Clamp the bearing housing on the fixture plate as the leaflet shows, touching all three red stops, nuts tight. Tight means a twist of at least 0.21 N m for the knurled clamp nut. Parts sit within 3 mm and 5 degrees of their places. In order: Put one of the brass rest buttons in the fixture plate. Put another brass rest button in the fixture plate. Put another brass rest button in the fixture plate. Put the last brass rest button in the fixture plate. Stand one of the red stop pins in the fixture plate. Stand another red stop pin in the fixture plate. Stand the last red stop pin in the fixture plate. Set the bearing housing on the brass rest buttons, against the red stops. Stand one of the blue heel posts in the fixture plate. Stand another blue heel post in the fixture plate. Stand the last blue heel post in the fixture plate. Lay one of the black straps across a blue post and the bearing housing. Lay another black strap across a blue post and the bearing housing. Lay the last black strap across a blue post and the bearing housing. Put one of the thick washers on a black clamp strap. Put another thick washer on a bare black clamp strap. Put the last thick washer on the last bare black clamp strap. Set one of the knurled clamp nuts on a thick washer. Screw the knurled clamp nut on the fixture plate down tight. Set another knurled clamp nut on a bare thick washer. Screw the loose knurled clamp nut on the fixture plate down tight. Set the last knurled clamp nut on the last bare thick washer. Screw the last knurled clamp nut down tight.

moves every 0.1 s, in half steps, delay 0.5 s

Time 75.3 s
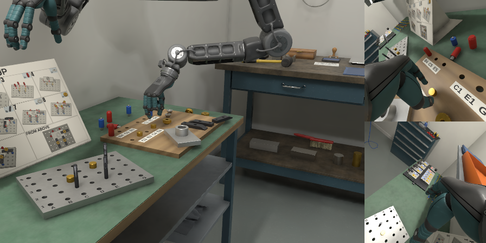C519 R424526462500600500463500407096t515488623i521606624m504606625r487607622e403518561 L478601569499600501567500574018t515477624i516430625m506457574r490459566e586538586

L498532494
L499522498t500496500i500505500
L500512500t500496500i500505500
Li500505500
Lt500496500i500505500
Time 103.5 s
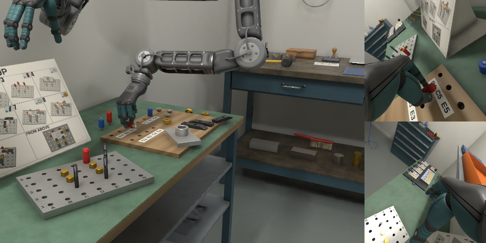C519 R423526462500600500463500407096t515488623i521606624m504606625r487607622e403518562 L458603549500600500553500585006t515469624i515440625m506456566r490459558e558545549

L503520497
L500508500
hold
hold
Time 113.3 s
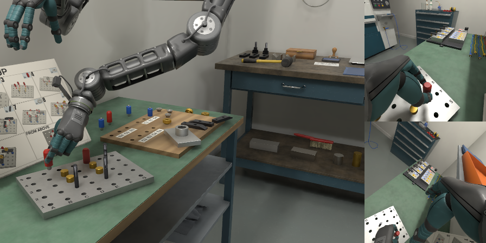C519 R424526462500600500463500407096t515488623i521606624m504606625r487607622e403518562 L417598466445582482469500595006t515469624i516439625m507455563r489457556e517527525

L500504500498498499500
L501506502495498497500
L499508502495498497500e485492500
L500510500e485490498
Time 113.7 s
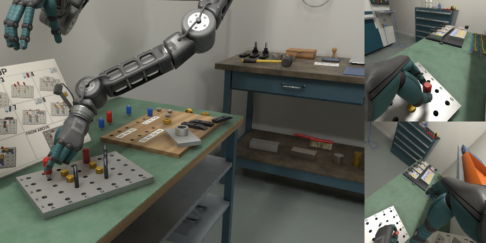C519 R424526462500600500463500407096t515488623i521606624m504606625r487607622e403518562 L417602466444581483470499595006t515469624i516439625m507455563r489457556e514526525

L499508498e487492499
L500510500e491498505
L502510499
L500510500
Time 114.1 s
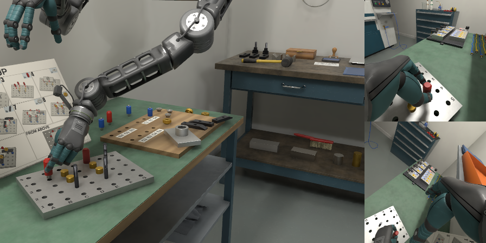C519 R423526462500600500463500407096t515488623i521606624m504606625r487607622e403518562 L417603466445581481469501595006t515469624i516439625m507455563r489457556e513526526

L500508500
L500510500
L502508499499500498500
hold
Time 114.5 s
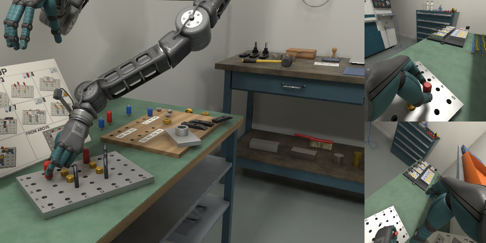C519 R424526462500600500463500407096t515488623i521606624m504606625r487607622e403518562 L417606466445581480468502595006t515469624i516439625m507455563r489457556e511524526

hold
Lt501491498i501510497
L500500500t500497499i500503499
L500498500t500501500i500499500
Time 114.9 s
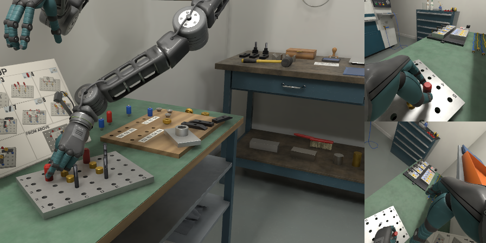C519 R424526462500600500463500407096t515488623i521606624m504606625r487607622e403518562 L417607466445581480468502595006t516469624i516439625m507455563r489457556e509524528

Lt500503500i500496500
L500498500t500505500i500494500m500500501
L502496501t500506500i500493500m500501505r500502504
L511486503t500503500i500495500m500501504r501503507
L521474508500502500500i500498500m499500506
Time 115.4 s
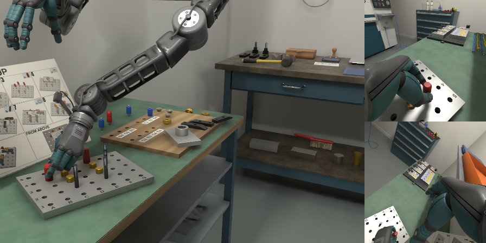C519 R424526462500600500463500407096t515488623i521606624m504606625r487607622e403518562 L417607466446582480469502595007t516470624i515439625m507455563r489457556e508524528

L530458525497510497500m499500506r500501505
L536448544493518496500t500502500i500498500m500500506r500500504e600510458
L529458573491526492500m500501503e591508469
L518476597491532490500m500500502e568508484
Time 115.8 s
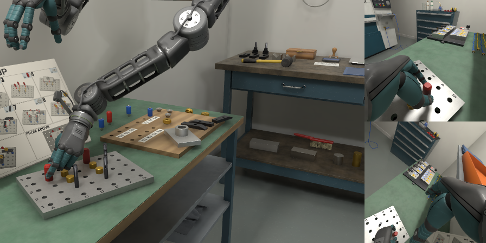C519 R423526462500600500463500407096t515488623i521606624m504606625r487607622e403518562 L417606466446582480468502595016t516475624i515432625m507456566r489458558e509524528

L508488612490534488500e549508496
L508490612488534489500e539506497
L507488610490534486500e530504497
L507488610492534486500e522502498
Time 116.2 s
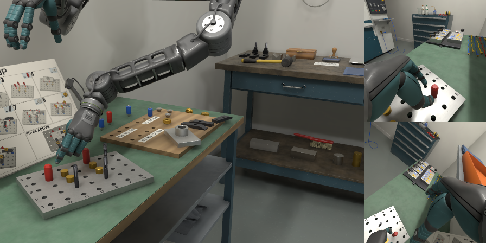C519 R424526462500600500463500407096t515488623i521606624m504606625r487607622e403518562 L424597472446582482477506597018t515476624i516430625m506457573r490460565e525527521

L506488613491534484500e515500500
L508488612491534484500e506500500
L506488613493534483500
L505488611495534483500e492500500
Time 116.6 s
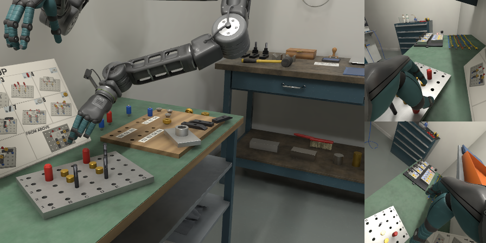C519 R424526462500600500463500407096t515488623i521606624m504606625r487607622e403518562 L427594495450585487501515599019t515477624i516429625m506457574r490460566e537528519

L505488611494532481500e484500503
L505488611494532481500e476500505
L506488613496532480500e471502508
L506488613496532478500e464504512
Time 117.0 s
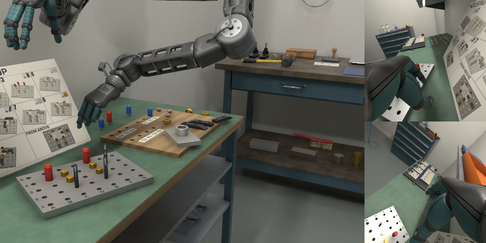C519 R424526462500600500463500407096t515488623i521606624m504606625r487607622e403518561 L429592519457590493527520594019t515477624i516429625m506457574r490460566e540529518

L506488613496530478500e459506518
L504488613496530478500e453506524
L506488613497530476500e448506528
L506488613499530475500e445506533
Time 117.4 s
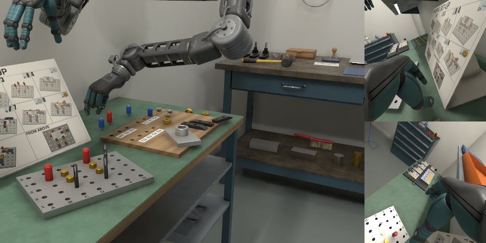C519 R424526462500600500463500407096t515488623i521606624m504606625r487607622e403518561 L431589546470595498554518582019t515477624i516429625m506457574r490460566e536529520

L506506600500526477500e453510541
L505526582498524480500e476524555
L504540551500516485500e505534555
L502542520e523532543
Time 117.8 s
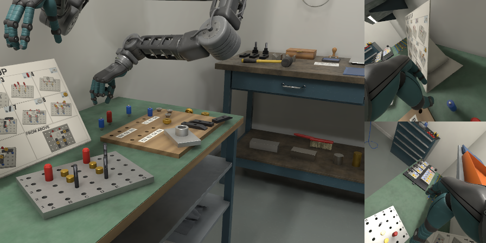C519 R424526462500600500463500407096t515488623i521606624m504606625r487607622e403518561 L433587566484599499571512570019t515477624i516429625m506457574r490460566e529530523

L502530501e519520524
L501512498
hold
hold
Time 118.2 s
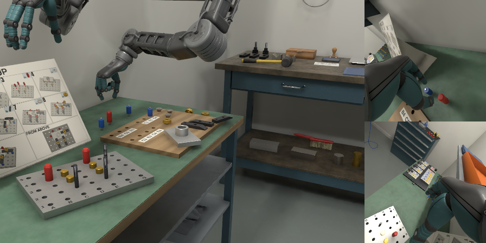C519 R423526462500600500463500407096t515488623i521606624m504606625r487607622e403518561 L435589586499600500583501555019t515477624i516429625m506457574r490460566e520533532

L497514497
L494532495499500502500
L495546497e512512519
L499550498t500496501i500505500e519518530
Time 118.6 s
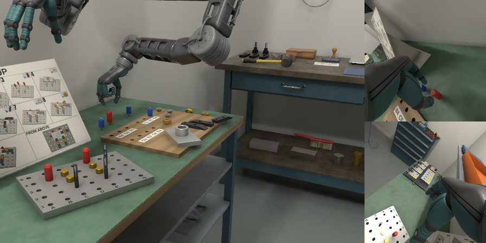C519 R424526462500600500463500407096t515488623i521606624m504606625r487607622e403518561 L435594587500600500584500554019t515477624i516429625m506457574r490460566e524538538

L502544499e515516525
L502532499t500496500i500505500
Lt500494500i500505500
L500504500i500505500
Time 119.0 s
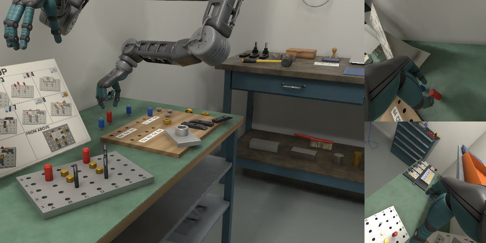C519 R423526462500600500463500407096t515488623i521606624m504606625r487607622e403518561 L434598586499600499584501554019t515477624i516429625m506457574r490460566e524538538

Lt500495500i500505500
Lt499495500i500506500
Lt500497499i500504499
Lt500491497i501508497m500500498r500500498
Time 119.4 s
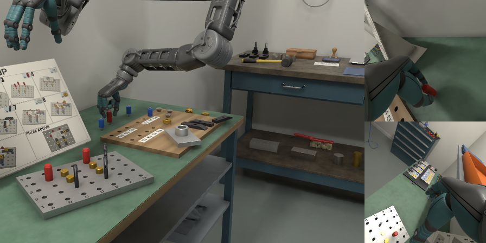C519 R424526462500600500463500407096t515488623i521606624m504606625r487607622e403518561 L434606586499600500584501555013t516473625i516434626m506457574r490460566e526541543

L500498500t501486495i502513495m500500497r500500497
L498482501t501485495i502513495
L498460499i502514495m500500497r500500497
L497434488500498500500t502486496m500500497r500500497
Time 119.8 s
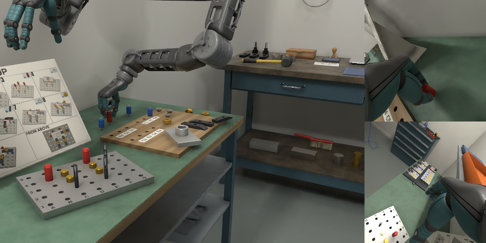C519 R424526462500600500463500407096t515488623i521606624m504606625r487607622e403518561 L434606586499600500584501554007t515469625i515438626m506457574r490460566e526541543

L495420474500496500500m500500497e500486471
L490434443500494500500m500500497r500500497e502480458
L485460411500494500500e511478451
L486482394500494500500m500500497r500499497e517478449
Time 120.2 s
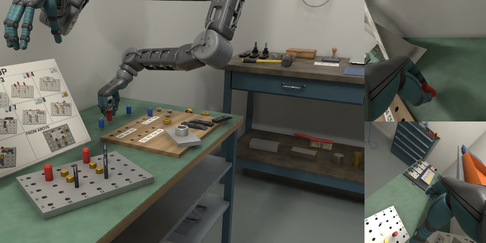C519 R424526462500600500463500407096t515488623i521606624m504606625r487607622e403518561 L434604586499600500584501554005t515468624i515439625m506456571r490460563e526541543

L485490392500492500500e518478453
L485494390500492500500m500500497r500499498e514478456
L485494390500492500500e513476459
L485494390500494500500e512476461
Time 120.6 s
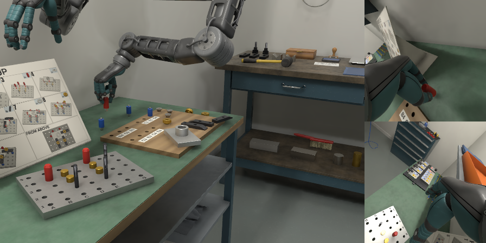C519 R423526462500600500463500407096t515488623i521606624m504606625r487607622e403518562 L432590575499600500582501557005t515468624i515439625m506456567r490460559e528537535

L485494390500494500500m500499498r500499499e509474466
L485494390498492501500e506476469
L485494390498492501500e504476470
L485494390500492500500e500476473
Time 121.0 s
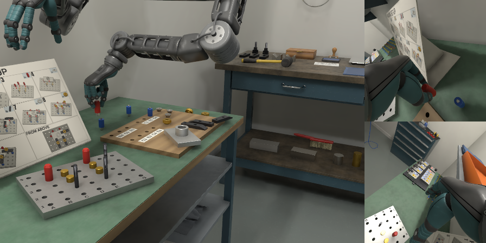C519 R423526462500600500463500407096t515488623i521606624m504606625r487607622e403518562 L429589555499600500579501561005t515468624i515439625m507456565r490458557e530534527

L485494390500494500500e497474474
L485494390500494500500e493474477
L485494392501492502500e490476480
L485494392501492502500e484476482
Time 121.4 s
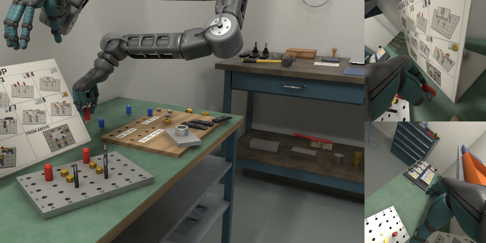C519 R424526462500600500463500407096t515488623i521606624m504606625r487607622e403518562 L426588532500600499576501565006t515468624i515439625m507455563r490457556e532528520

L485494392498492501500e479476483
L485500392498492501500e472478489
L486514400500494500500e466482497
L492544429500494500500e463496511
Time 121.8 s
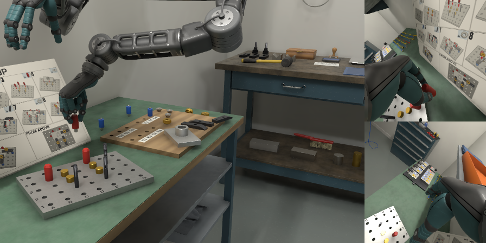C519 R424526462500600500463500407096t515488623i521606624m504606625r487607622e403518561 L423587510500600500573500568006t515468624i515439625m507455562r490457556e531523514

L495568462
L499568488498498501500
L501548498
L500524500
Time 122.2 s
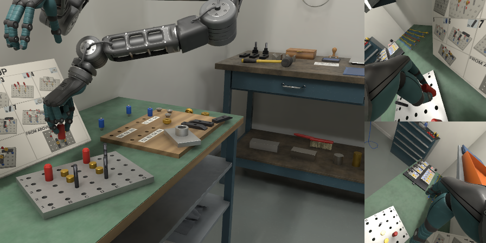C519 R424526462500600500463500407096t515488623i521606624m504606625r487607622e403518562 L419588484500600500569500573006t515468624i515439625m507455562r490457556e525517511

hold
hold
hold
hold
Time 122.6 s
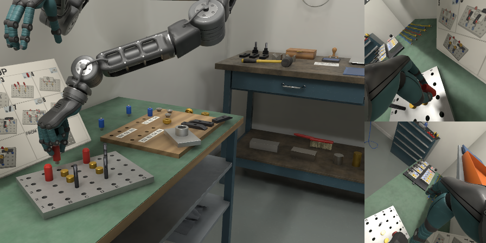C519 R424526462500600500463500407096t515488623i521606624m504606625r487607622e403518561 L418599479500600500567500574006t515468624i515439625m507455562r490457556e520519515

hold
L502500501
L504504501502498499500
L504508501
L501510502501500502500
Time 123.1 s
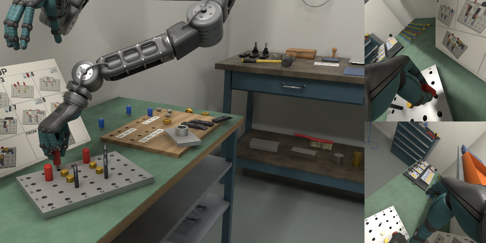C519 R424526462500600500463500407096t515488623i521606624m504606625r487607622e403518561 L418601479500600499567501574006t515468624i515439625m507455562r490457556e518520516

L500510500
L502510499500500500500
L500508500
L498508501
L500508500
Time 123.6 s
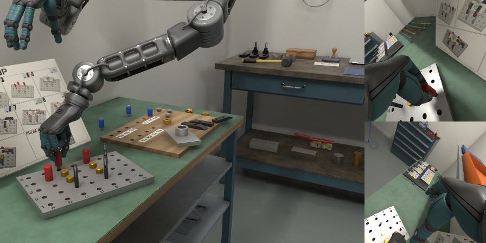C519 R424526462500600500463500407096t515488623i521606624m504606625r487607622e403518562 L419602479500600500567500575006t515468624i515439625m507455562r490457556e519520517

L500508500
L500508500
hold
hold
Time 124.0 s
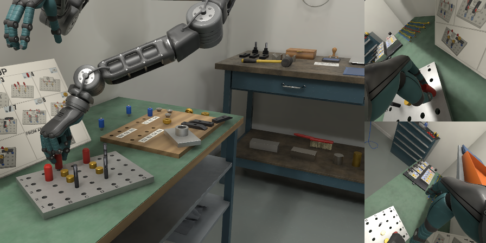C519 R424526462500600500463500407096t515488623i521606624m504606625r487607622e403518562 L419604480499600500567501574006t515468624i515439625m507455562r490457556e518521518

hold
L502502501t501493498i501507498
L502500501t500501500i500501500
L502498499t500502500i500498500
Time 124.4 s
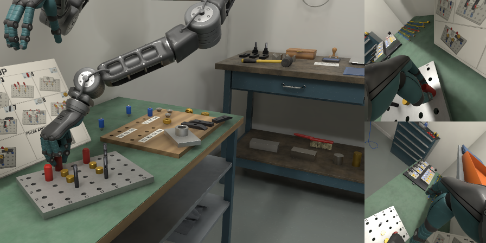C519 R424526462500600500463500407096t515488623i521606624m504606625r487607622e403518562 L419606479499600500567501574006t515468624i515439625m507455562r490457556e517521518

Lt500504500i500496500
L500498500t500506500i500494500m500500502r500501502
L500496500m500503504r500501505
L500482500t500503500m500501509r500503506
L501464502m500501507r500502506
L513442511500492500500m500500503r500501505e540490472
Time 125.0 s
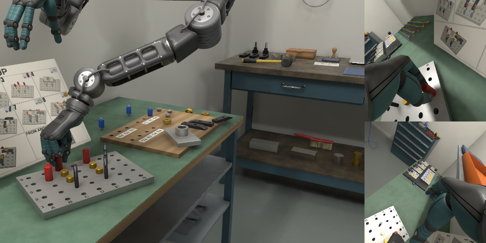C519 R423526462500600500463500407096t515488623i521606624m504606625r487607622e403518562 L419606480499600500567501574008t515470624i515438625m507455562r490457556e517521518

L532432524500484500500t500505500i500494500m500500502r500500504
L556448544500476500500t500514500i500486500m500500502
L576472561502472499500
L587488571502470499500m500499503e579526506
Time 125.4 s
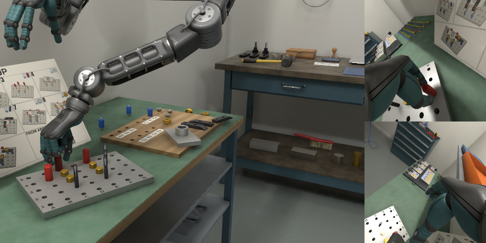C519 R423526462500600500463500407096t515488623i521606624m504606625r487607622e403518562 L419604480499600500567501575015t515475624i515432625m507457567r490459560e518521518

L589490570499470498500e574522510
L589490570499470498500e569522515
L590492572501468498500e564522521
L591492571501468498500e561522524
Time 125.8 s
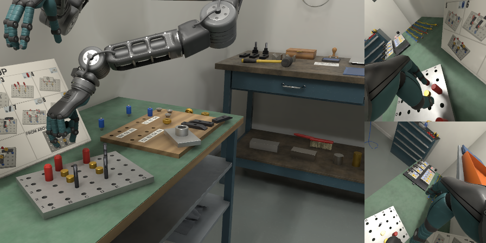C519 R424526462500600500463500407096t515488623i521606624m504606625r487607622e403518562 L425592484499600499559501581024t515480624i515426626m507457572r490460565e529521513

L590492572499470498500e558520527
L590490572500470500500e556518529
L590490572502470499500e553516533
L589492570501468498500e550516536
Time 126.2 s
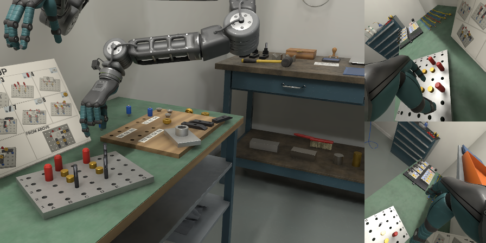C519 R423526462500600500463500407096t515488623i521606624m504606625r487607622e403518561 L444589498499600499540501592037t515489624i515418625m507456574r490460566e545526515

L587492571499468498500e548514536
L588490573499470498500e548512538
L590490572501470498500e549510540
L589492570501470498500e550508542
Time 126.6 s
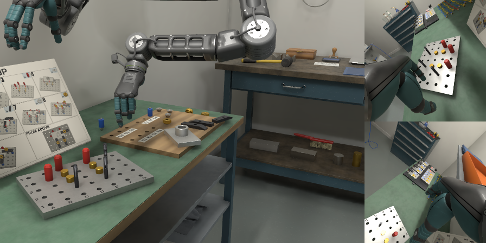C519 R424526462500600500463500407096t515488623i521606624m504606625r487607622e403518561 L462586513499600499519501598037t515489624i515418625m507456575r490460566e558530520

L586498567499470498500e548506542
L570524555499472498500e536506539
L548552536499478498500
L524558518500488500500
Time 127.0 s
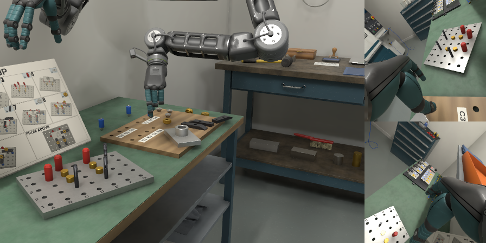C519 R423526462500600500463500407096t515488623i521606624m504606625r487607622e403518562 L481584527499600500496500600037t515489624i515418625m507456575r490460566e569532527

L508546506
L502526499
hold
hold
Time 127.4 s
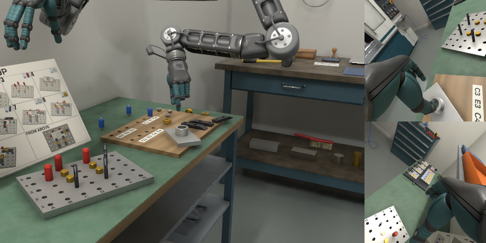C519 R424526462500600500463500407096t515488623i521606624m504606625r487607622e403518562 L499584541500600500475500597037t515489624i515418625m507456575r490460566e579534536

hold
L501512496
L502526493502498499500
L505538494
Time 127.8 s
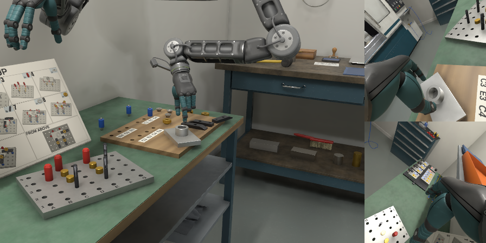C519 R424526462500600500463500407096t515488623i521606624m504606625r487607622e403518562 L502594543500600500470500595037t515489624i515418625m507456575r490460566e580535540

L503542495t500494500i500505500
L501536498e494504500
L500526500i500505500
L498514501t500496500i500505500
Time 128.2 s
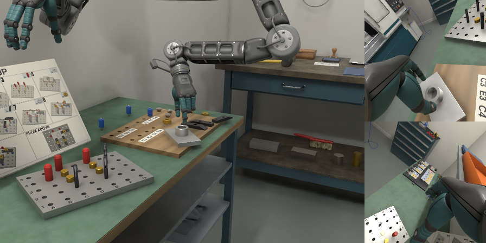C519 R424526462500600500463500407096t515488623i521606624m504606625r487607622e403518562 L502596542500600500470500595037t515489624i515418625m507456575r490460566e581535540

Lt500497500i500505500
L500500500t500497500i500505500
Lt500496500i500501500
Lt501492499i501509499m500500499r500499499
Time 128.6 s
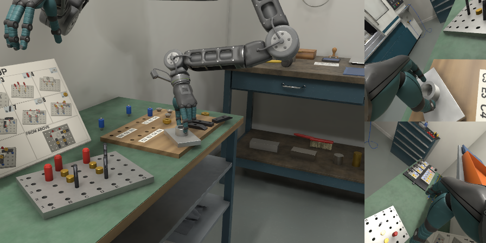C519 R424526462500600500463500407096t515488623i521606624m504606625r487607622e403518562 L502604542500600501469499595030t515485624i515422625m507456575r490460566e580535540

Lt501482497i502518496m500500497r500500497
Lt502475493i503526492
Lm500500497r500500497
L500496500t502473493i503526492m500500497r500500497
L498480499m500500497
L494462493500502500500m500500497r500500497
